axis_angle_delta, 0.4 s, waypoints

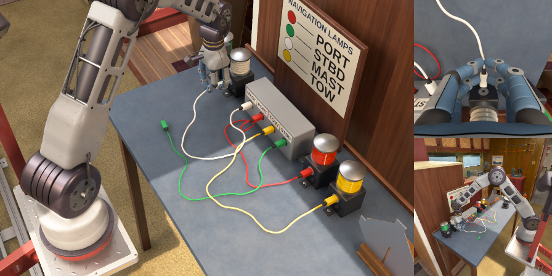R 807 255 59, 0 0 -100, 0 100 0, 0, tips 18 -5 148, 18 10 148, -18 13 146, -18 -12 145. Base. Camera 238 -765 1100, 32 60 -74, 87 -48 -2

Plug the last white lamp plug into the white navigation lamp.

position: 0.6 -0.3 0.1; rotation: 0.08 0.14 0.99 3.1; thumb: 0.0 3.3 -2.4; index: 0.0 -4.6 -3.6; middle: 0.0 -4.2 -2.9; ring: 0.0 4.0 -2.8
base: 0.0 0.0 0.0
